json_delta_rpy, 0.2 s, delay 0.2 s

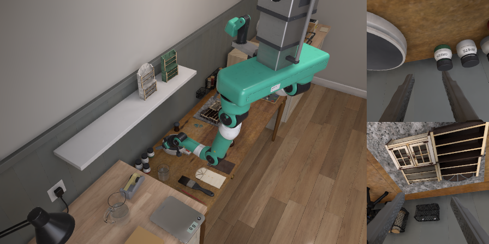R 599 -265 164, 49 -5 -87, 1 100 -5, 80. L 462 304 100, 70 14 -70, -21 98 -1, 49. Base. Camera -696 928 1395, 63 -43 -65, -56 -83 0

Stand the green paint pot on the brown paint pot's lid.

{"left": {"position": {"x": 0.0, "y": 1.6, "z": -0.5}, "rotation": {"roll": -0.1, "pitch": -0.2, "yaw": 0.2}}}
